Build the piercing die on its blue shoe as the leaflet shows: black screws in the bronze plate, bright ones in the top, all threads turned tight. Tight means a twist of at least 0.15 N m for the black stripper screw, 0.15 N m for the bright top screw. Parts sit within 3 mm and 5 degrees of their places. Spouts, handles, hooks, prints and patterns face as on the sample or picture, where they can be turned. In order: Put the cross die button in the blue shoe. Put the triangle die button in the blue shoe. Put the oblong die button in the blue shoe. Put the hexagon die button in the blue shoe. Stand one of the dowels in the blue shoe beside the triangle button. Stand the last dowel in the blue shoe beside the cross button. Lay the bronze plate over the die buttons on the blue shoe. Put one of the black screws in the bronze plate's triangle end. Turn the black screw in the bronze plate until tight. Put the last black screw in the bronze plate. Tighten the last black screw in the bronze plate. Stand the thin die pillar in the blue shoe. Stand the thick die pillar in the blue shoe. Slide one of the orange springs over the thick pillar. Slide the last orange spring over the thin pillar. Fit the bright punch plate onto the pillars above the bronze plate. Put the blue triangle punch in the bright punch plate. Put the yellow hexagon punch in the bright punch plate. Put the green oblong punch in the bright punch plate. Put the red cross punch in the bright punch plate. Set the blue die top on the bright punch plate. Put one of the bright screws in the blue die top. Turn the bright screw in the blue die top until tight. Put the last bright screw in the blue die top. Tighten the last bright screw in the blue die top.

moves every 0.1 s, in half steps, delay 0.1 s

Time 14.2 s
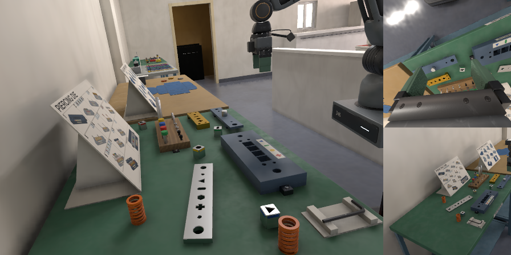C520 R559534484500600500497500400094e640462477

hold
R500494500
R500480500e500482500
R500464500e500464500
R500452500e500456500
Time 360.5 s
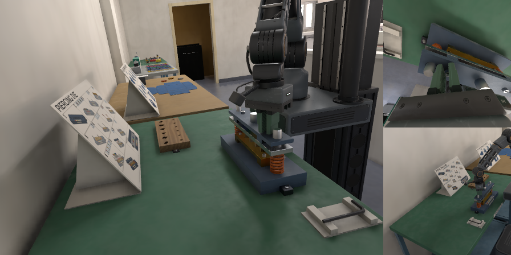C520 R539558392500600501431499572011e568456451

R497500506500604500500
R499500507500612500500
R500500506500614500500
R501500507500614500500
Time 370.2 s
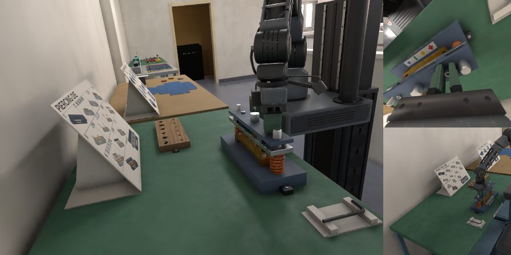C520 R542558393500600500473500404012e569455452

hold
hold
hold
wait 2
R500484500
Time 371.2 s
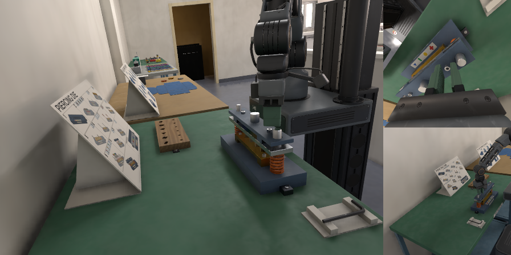C520 R541552392500600500465500406017e570453455

R462410444500500500540
R453422429500500500540
R450436426500500500540
R455464434500500500540
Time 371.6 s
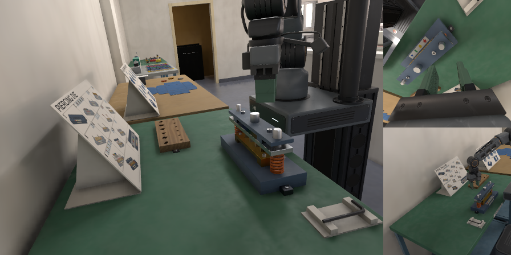C520 R533532379500600500465500406050e567457450

R465490447500500500540
R481510469
R492520486
R497516497
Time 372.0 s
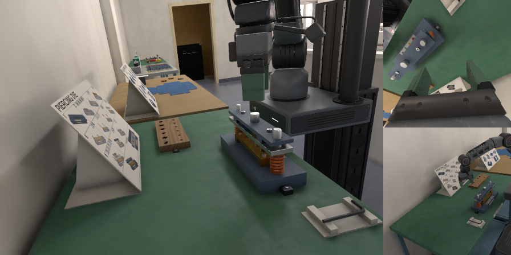C520 R527529370500600501465501406082e564462444

hold
hold
hold
hold
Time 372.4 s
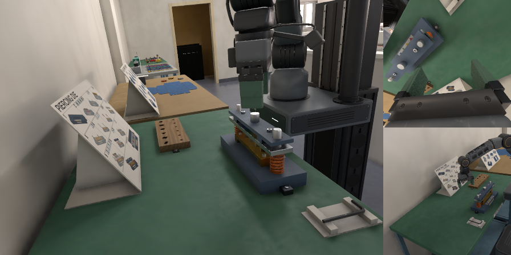C520 R527531370500600500465500406094e563463443

hold
hold
hold
hold
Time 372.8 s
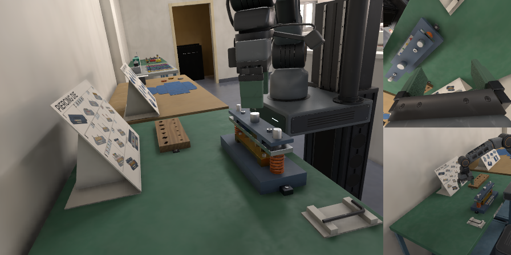C520 R527531370500600500465500406094e563463443

hold
hold
hold
hold
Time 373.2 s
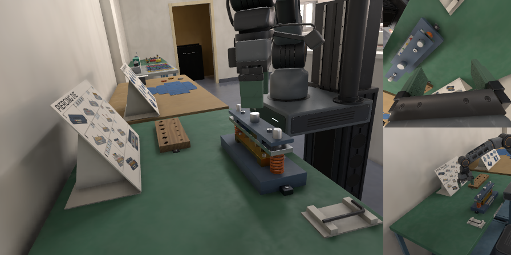C520 R527531370500600500465500406094e563463443

done
